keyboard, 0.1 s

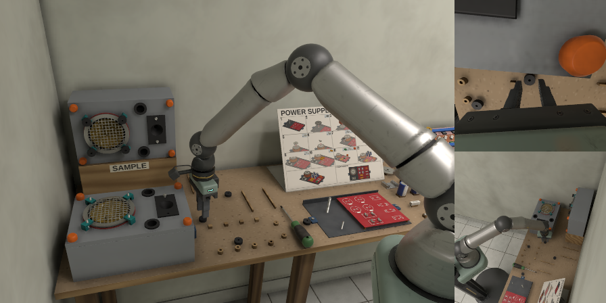R -51 628 844, 0 100 0, -43 0 90, 30. Base. Camera 670, 2 45 89, 100 -4 0

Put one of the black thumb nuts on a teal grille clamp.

> f1
